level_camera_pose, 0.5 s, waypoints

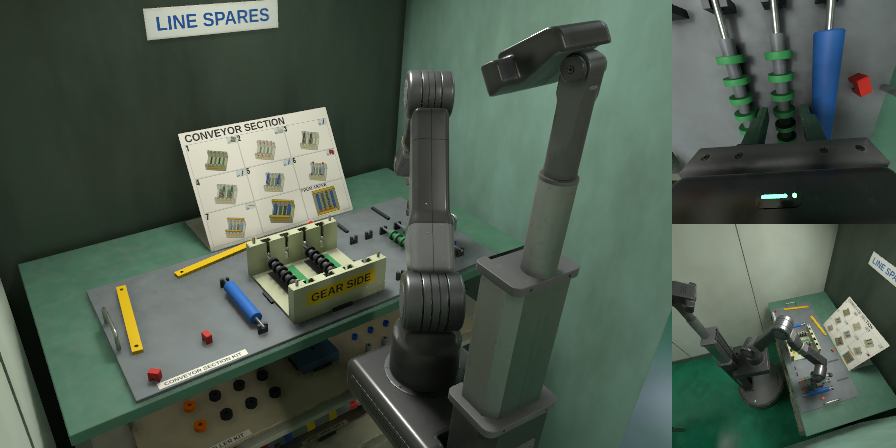R 268 827 1425, 0 100 0, 84 0 55, 42. Base. Camera 873, 1 49 87, 100 -1 0
R567707606500600500584500555042 B500500500

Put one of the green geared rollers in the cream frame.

R567710606501600500584499555002
